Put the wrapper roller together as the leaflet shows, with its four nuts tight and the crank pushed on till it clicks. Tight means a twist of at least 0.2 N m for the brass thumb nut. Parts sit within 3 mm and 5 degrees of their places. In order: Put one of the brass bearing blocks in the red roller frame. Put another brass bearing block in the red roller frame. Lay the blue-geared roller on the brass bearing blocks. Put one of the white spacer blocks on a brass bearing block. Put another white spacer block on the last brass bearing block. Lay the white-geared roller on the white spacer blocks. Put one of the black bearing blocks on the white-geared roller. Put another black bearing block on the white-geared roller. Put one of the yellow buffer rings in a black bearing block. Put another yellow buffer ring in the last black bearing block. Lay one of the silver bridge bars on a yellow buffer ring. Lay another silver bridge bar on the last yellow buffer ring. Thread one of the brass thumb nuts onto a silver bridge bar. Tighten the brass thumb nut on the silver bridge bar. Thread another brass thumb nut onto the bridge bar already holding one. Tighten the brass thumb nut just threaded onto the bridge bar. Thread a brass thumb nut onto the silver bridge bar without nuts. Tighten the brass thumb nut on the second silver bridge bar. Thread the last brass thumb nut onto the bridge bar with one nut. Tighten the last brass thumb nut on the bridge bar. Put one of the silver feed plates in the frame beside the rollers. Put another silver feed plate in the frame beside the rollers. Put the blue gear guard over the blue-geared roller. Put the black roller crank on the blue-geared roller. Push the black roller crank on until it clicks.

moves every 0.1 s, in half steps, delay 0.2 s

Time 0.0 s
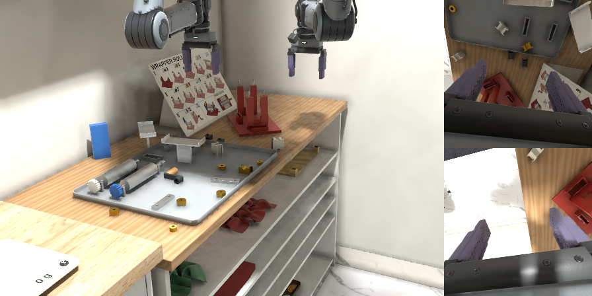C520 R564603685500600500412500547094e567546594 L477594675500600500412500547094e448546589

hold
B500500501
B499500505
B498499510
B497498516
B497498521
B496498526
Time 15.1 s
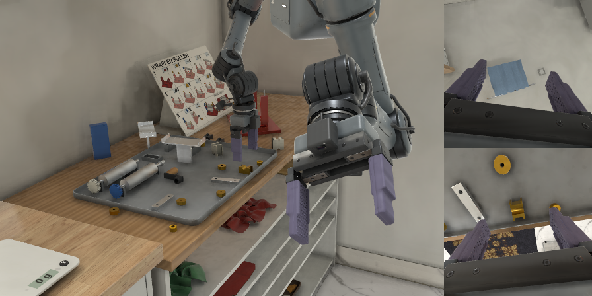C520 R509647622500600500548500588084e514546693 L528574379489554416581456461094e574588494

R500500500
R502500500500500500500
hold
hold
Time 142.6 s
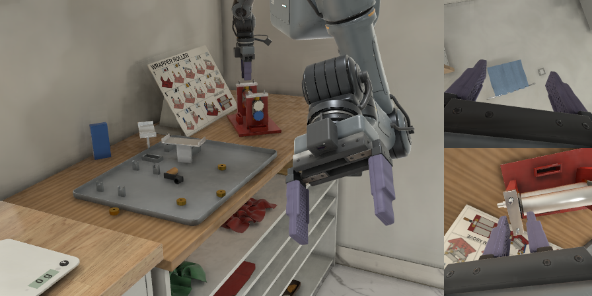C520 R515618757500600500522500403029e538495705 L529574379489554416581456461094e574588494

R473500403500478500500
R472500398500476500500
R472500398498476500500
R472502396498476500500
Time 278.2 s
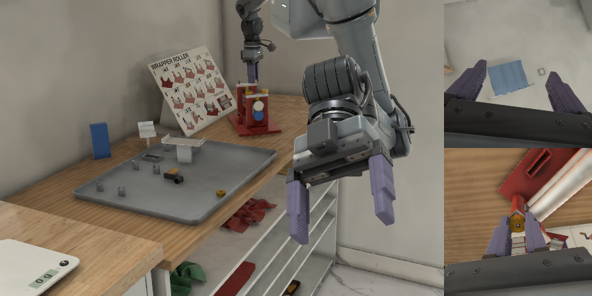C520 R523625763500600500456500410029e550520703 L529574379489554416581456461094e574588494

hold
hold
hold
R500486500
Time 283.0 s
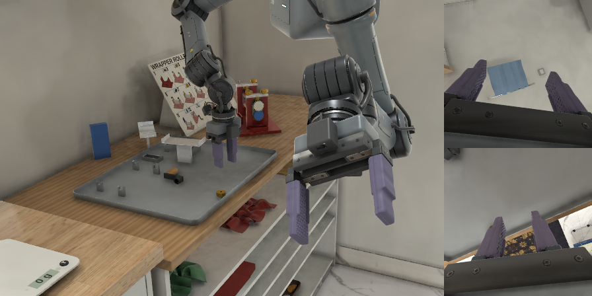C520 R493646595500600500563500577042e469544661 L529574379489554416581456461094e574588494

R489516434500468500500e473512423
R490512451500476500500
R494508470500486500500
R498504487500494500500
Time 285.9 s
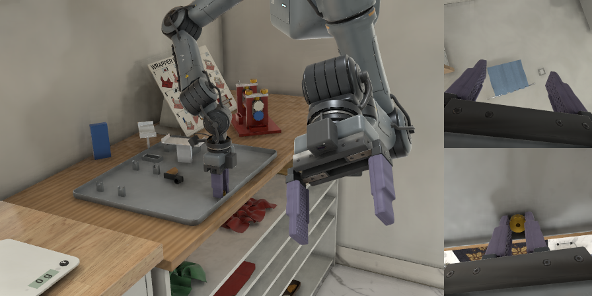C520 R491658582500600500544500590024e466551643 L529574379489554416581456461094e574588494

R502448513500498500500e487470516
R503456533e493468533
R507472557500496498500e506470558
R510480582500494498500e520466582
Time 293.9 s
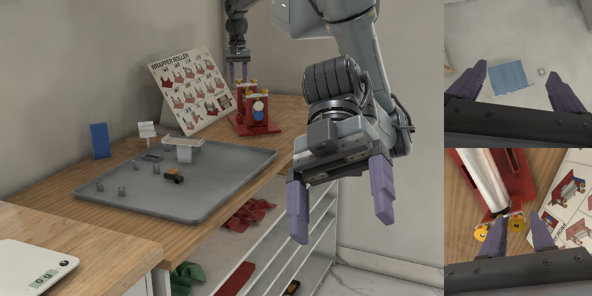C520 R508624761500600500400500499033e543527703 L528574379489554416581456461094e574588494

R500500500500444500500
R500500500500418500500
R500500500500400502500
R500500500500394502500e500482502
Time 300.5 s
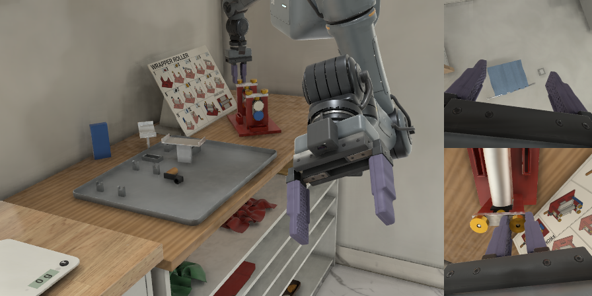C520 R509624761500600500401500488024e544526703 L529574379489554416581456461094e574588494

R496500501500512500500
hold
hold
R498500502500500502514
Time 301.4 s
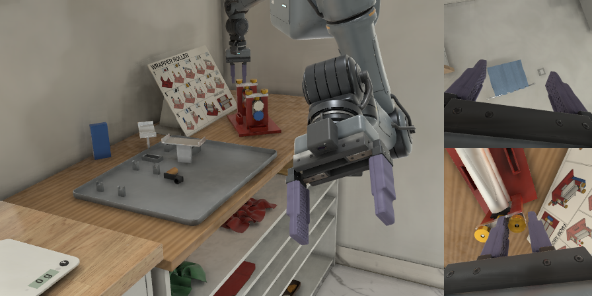C520 R508624761500600499400500500034e543528703 L528574379489554416581456461094e574588494

hold
hold
R502500500500484500500
R502500500502458500500
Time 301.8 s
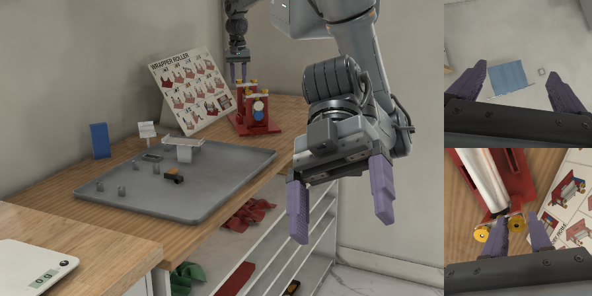C520 R508624761500600499400500498033e543528703 L528574379489554416581456461094e574588494

R500500502502432500500
R500500500500408500500
R498500500500396500500
R500500500500394500500
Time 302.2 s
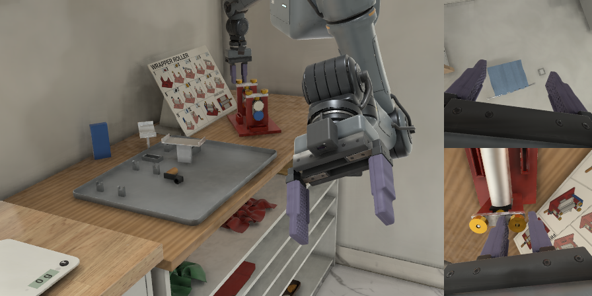C520 R509624761500600500413500452033e543524704 L528574379489554416581456461094e574588494

R500500500500392500500
R500500500500392502500e495482503
R500500500500392502500
R500500500502392500500
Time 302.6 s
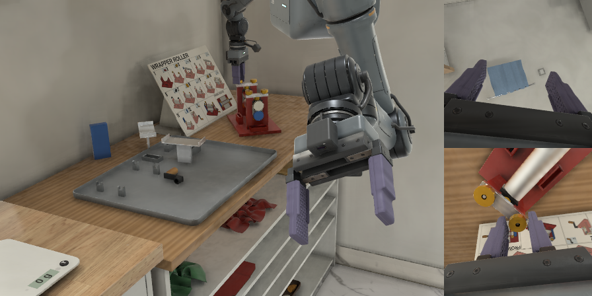C520 R509624761500600499477499403033e542519705 L528574379489554416581456461094e574588494

R500500502502392500500
R500500500500392500500
R500498500500392500500e494488501
R500500500500394500500
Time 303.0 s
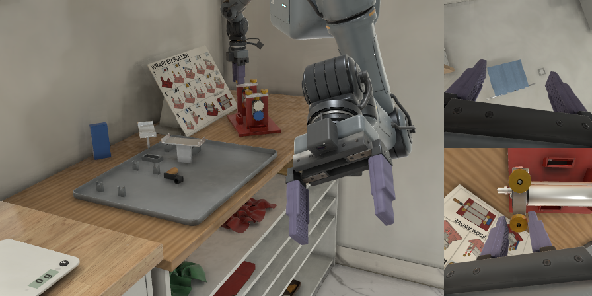C520 R509624761500600500557500417033e540514705 L528574379489554416581456461094e574588494

R500500500502392500500
R498500500502392500500
R500500500500394500500
R500500500500392500500
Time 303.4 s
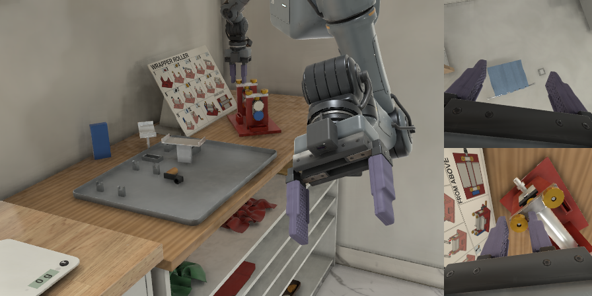C520 R508624761500600500600500496033e538511706 L529574379489554416581456461094e574588494

R500500500500392502500e498494500
R500500500500392502500
R500500500500392500500
R500500500500392500500
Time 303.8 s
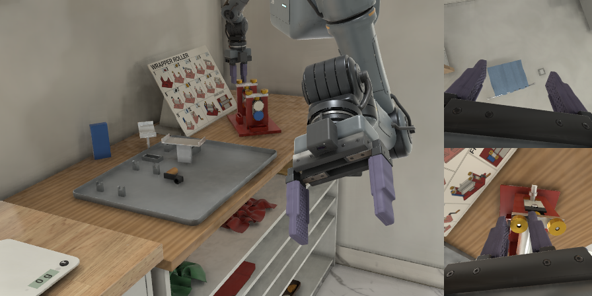C520 R509624761500600500570501571033e537509706 L529574379489554416581456461094e574588494

R500500500500392500500
R502498500502392500500
R500500500500392502500e498498500
R500500502500392502500
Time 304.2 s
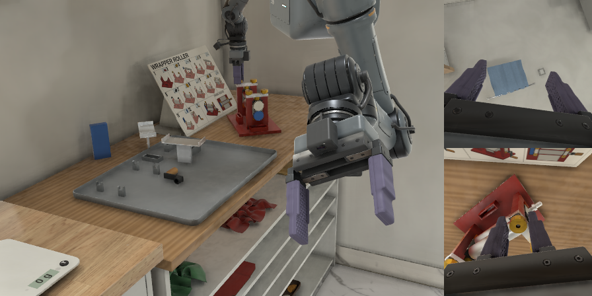C520 R509624761500600500505500600033e535506706 L528574379489554416581456461094e574588494

R498500500500402500500
R502500500500420500500
R500500500500446500500
R500500500500476500500
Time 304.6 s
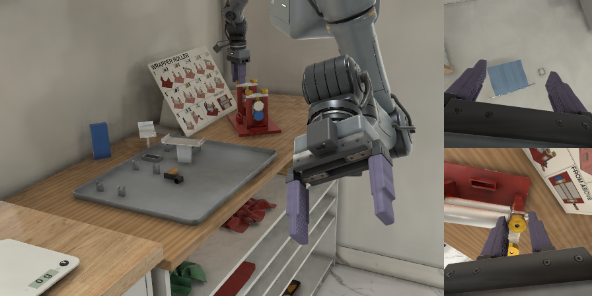C520 R509624761500600500433500574033e534506706 L528574379489554416581456461094e574588494

hold
R500500500
R500500500500500500467
hold
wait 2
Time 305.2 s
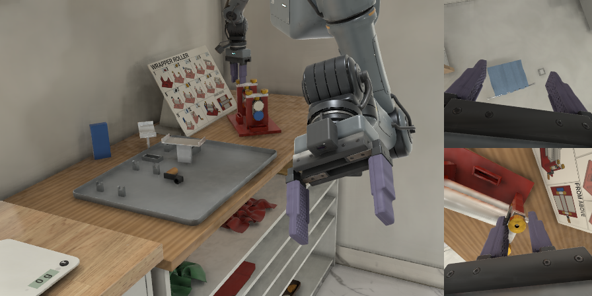C520 R508624761500600499428500570033e533505706 L528574379489554416581456461094e574588494

hold
hold
R498500502502516500500
R498500502502542500500
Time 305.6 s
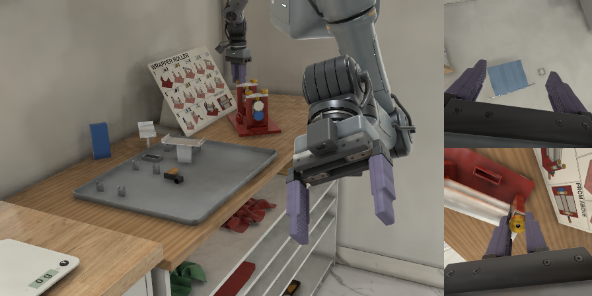C520 R509624761500600499429501570024e533505706 L529574379489554416581456461094e574588494

R498500502500570500500
R498500502500592500500
R498500502500604500500e510512500
R498500502500608500500
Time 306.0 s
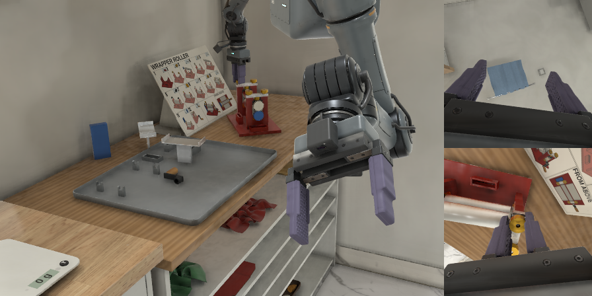C520 R509624761500600499470501596024e534506706 L529574379489554416581456461094e574588494

R498500502500610500500
R498500502500610500500
R498500500500608500500
R498500500500610500500
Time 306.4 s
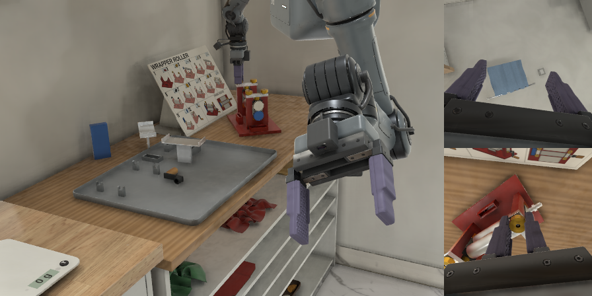C520 R509624761499600500541501591024e536508706 L529574379489554416581456461094e573589494

R498500500498610500500e504512499
R498500500498608500500
R498500500498608500500e506516499
R498500500498608500500
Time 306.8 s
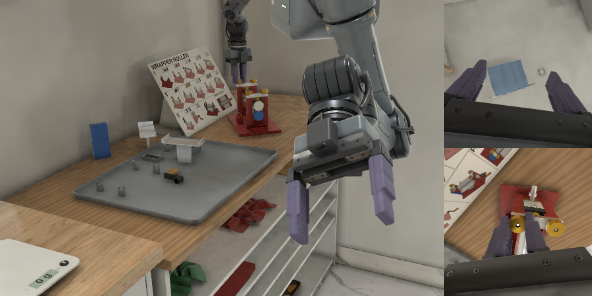C520 R509624761499600500598501520024e538510706 L529574379489554416581456461094e574588494

R498500500500608500500
R498500500500608500500
R496500499498608500500e502518500
R496500499498608500500
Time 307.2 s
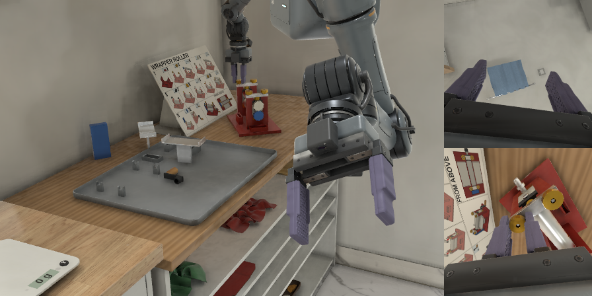C520 R509624761500600500581500441024e540512705 L529574379489554416581456461094e574588494

R496500499500608500500
R496500501500608500500e507522497
R496500501498608500500
R496500501500608500500
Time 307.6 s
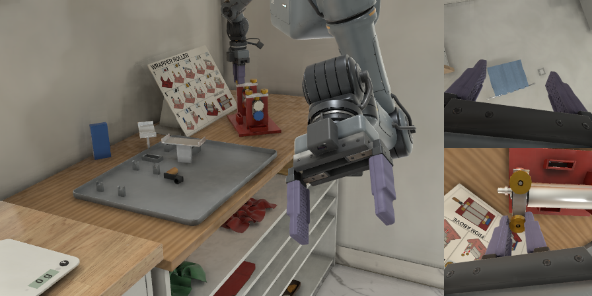C520 R509624761500600500521500402024e542517705 L529574379489554416581456461094e574588494

R496500501500608502500
R496500501500608502500e507528495
R496500501500608502500
R496500501500608502500
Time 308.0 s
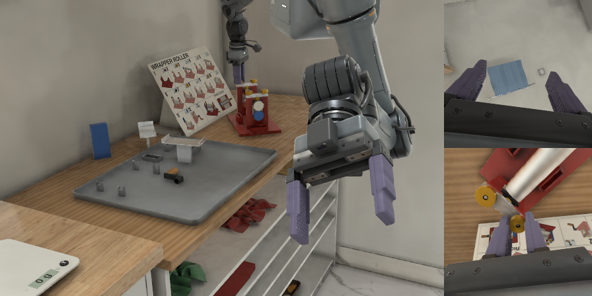C520 R509624761500600500434500425024e543522704 L529574379489554416581456461094e574588494

R496500501500598500500
R496500501500580500500
R496500501500552500500
R498500502500524502500
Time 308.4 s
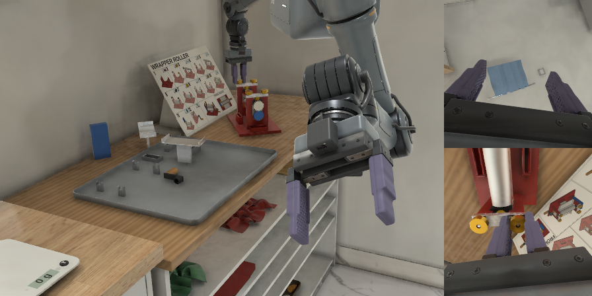C520 R509624761500600500401500489024e543526703 L529574379489554416581456461094e574588494

hold
hold
R496500501500498500515
R496500501500498500509
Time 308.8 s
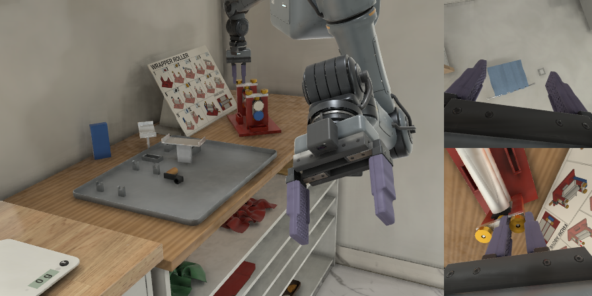C520 R509624761500600500400500500024e543527703 L529574379489554416581456461094e574588494

hold
hold
hold
hold
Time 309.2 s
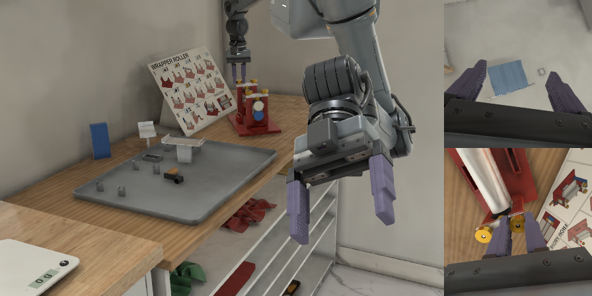C520 R509624761500600500400500500030e543527703 L529574379489554416581456461094e574588494

R502500500500494500500
R502500500500472500500
R500500500500444500500
R500500500500418500500e500488500
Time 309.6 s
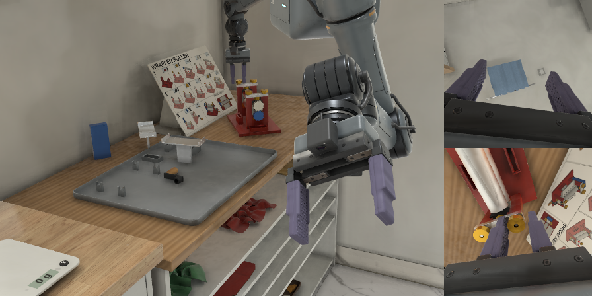C520 R508624761500600500400500495033e543526703 L529574379489554416581456461094e574588494

R500500500500402502500
R502500500500394502500
R502500500502392500500
R500498500502392500500
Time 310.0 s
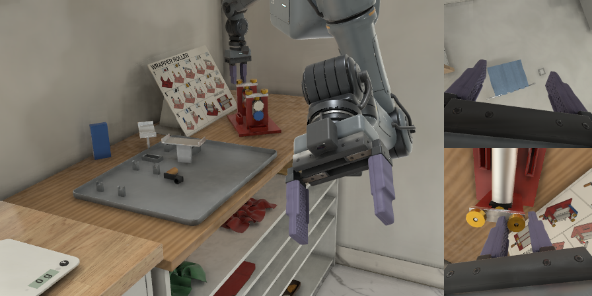C520 R509624761499600499431499427033e542522704 L528574379489554416581456461094e574588494

R500500500500392500500
R498500500500392500500
R500500500500392500500e494484501
R500500500502392500500
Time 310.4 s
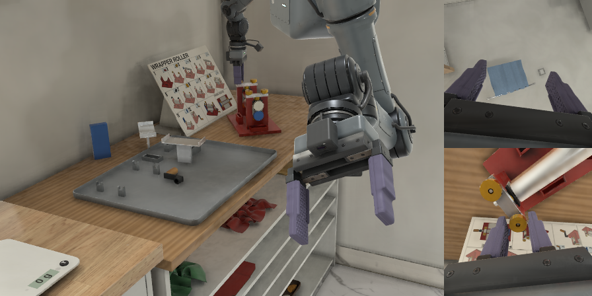C520 R509624761500600500498500400033e541516705 L529574379489554416581456461094e574588494

R500500500502392502500
R502500500500394500500
R500500500500394500500
R498500500500392500500e492490498
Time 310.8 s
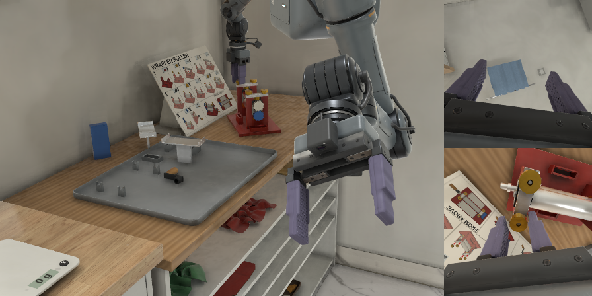C520 R509624761500600500579500439033e539513705 L529574379489554416581456461094e574588494

R500500500502392500500
R500500502502392500500
R502500500500392500500
R500500500500392500500
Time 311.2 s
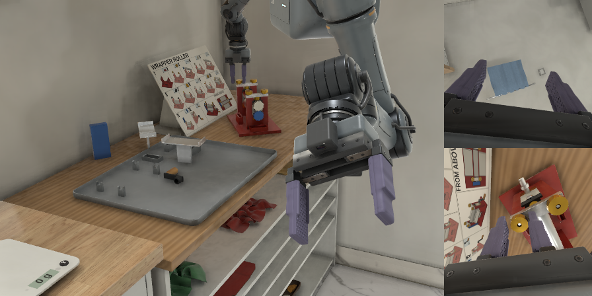C520 R509624761500600500600500507033e537510706 L529574379489554416581456461094e574588494

R500500500500392500500e496496499
R500500500500394502500
R500498500500394502500
R500498500500392500500
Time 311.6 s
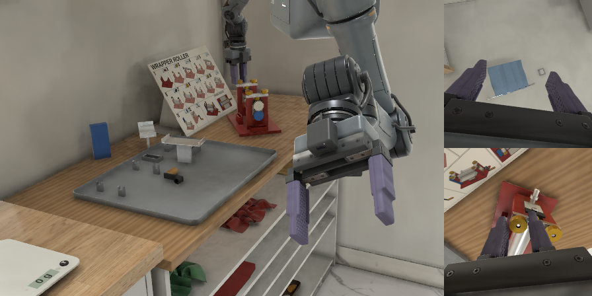C520 R508624761500600500562500578033e536508706 L529574379489554416581456461094e574588494

R498500500500392500500
R500500500500392500500
R502500500502394500500
R500500500500410502500
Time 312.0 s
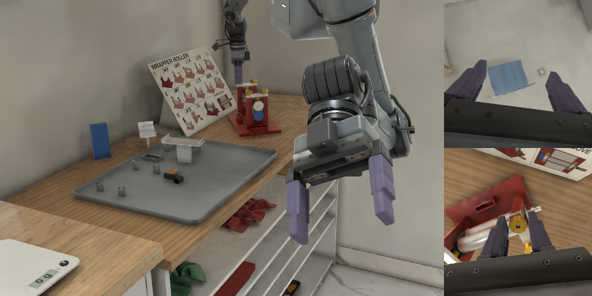C520 R509624761500600500474500597033e534506706 L528574379489554416581456461094e574588494

R500500500500432500500e502502502
R500500500500462500500
hold
hold
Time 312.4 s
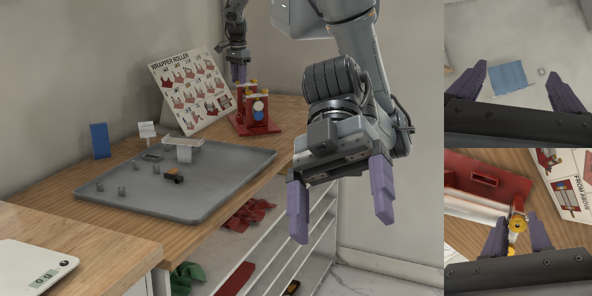C520 R508624761500600500430500572033e534506706 L528574379489554416581456461094e574588494

R500500500500500500467
hold
hold
hold
hold
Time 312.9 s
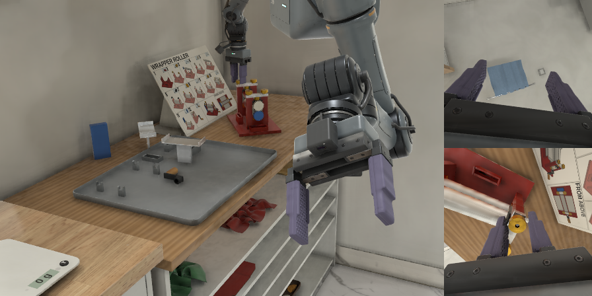C520 R509624761500600499428500570025e534506706 L529574379489554416581456461094e574588494

hold
R498500502500506500500
R498500502500528500500
R498500502500556500500
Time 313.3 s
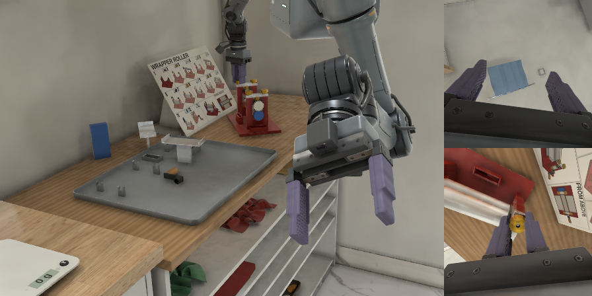C520 R509624761500600499430500571024e534506706 L529574379489554416581456461094e574588494

R498500502500582500500
R498500502500600500500
R498500502500608500500
R498500502500610500500
